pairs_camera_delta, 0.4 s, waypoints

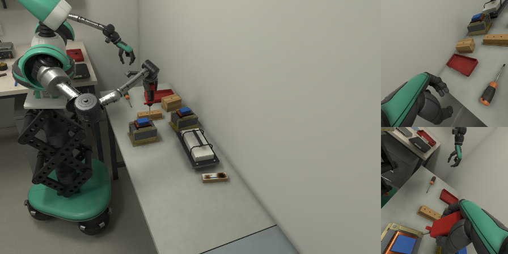R -217 -166 1486, -1 80 60, -21 -59 78, 37, tips 13 20 124, 21 70 125, 5 73 125, -12 73 120, -27 68 109. L -414 -419 1880, -8 80 60, -100 -9 -2, 30, tips 15 -24 124, 24 -69 125, 6 -69 125, -10 -41 66, -21 -39 60. Base. Camera 1005, 8 -80 -59

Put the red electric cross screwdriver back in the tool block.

R: position x=+0 y=+0 z=-7 rotation rx=+1.4 ry=-14.7 rz=-11.0 grip=-17 thumb thumb_x=+16 thumb_y=+36 thumb_z=-14 index index_x=-2 index_y=-19 index_z=-6 middle middle_x=-1 middle_y=-12 middle_z=-3 ring ring_x=+1 ring_y=-8 ring_z=-2 little little_x=-1 little_y=+1 little_z=+0 | L: position x=-1 y=+0 z=+0 grip=-1 thumb thumb_x=+0 thumb_y=+0 thumb_z=+0 index index_x=+0 index_y=+1 index_z=+0 middle middle_x=+0 middle_y=+0 middle_z=+0 ring ring_x=+0 ring_y=+0 ring_z=+0 little little_x=+0 little_y=+0 little_z=+0 | base forward=+0 left=+0 turn_left=+0.0
